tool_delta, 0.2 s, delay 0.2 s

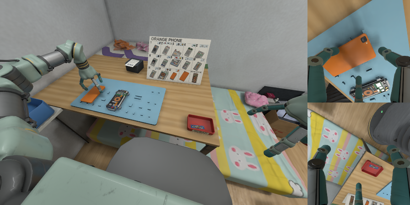R 377 303 141, 0 100 0, -97 0 26, 142, tips 0 -82 147, 71 41 147, -71 41 147. L -389 446 536, 1 100 4, 22 -4 97, 106, tips 0 61 147, 52 -31 146, -53 -30 146. Base. Camera 501, 0 75 66, 100 0 0

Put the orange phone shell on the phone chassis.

R500500500 L510503503499500503501t500500500i500500500m500500500 B500500500
